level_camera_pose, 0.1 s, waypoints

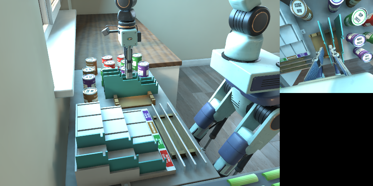R -45 394 897, 1 100 0, -22 0 98, 22. Base. Camera 1299, 0 48 88, 100 0 0
R489599474501600500478500598022 B500500500

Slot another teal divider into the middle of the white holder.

R489602474500600500477500597021
